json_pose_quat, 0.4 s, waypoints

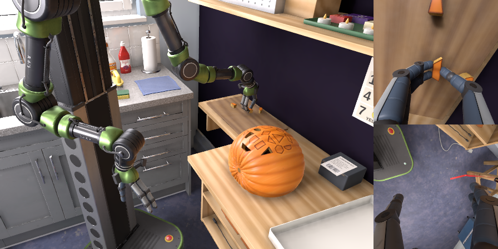R 258 -203 67, 30 -6 -95, 94 -14 31, 126, tips 0 -75 146, 12 74 147, -12 74 147. L 382 672 44, 0 0 -100, 44 90 0, 11, tips 0 16 145, 12 -12 147, -12 -13 146. Base. Camera 729 -716 778, -40 76 -52, 88 47 -1
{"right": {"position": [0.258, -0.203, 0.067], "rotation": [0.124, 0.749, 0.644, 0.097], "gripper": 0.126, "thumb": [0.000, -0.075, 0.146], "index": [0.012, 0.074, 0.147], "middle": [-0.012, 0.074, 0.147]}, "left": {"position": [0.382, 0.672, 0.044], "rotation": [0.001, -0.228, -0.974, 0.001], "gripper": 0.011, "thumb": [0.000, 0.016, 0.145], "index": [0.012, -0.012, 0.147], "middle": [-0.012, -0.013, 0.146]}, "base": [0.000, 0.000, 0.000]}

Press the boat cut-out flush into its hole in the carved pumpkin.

{"left": {"position": [0.382, 0.671, 0.069], "gripper": 0.000, "thumb": [0.000, 0.008, 0.142], "index": [0.012, -0.006, 0.144], "middle": [-0.012, -0.006, 0.144]}}
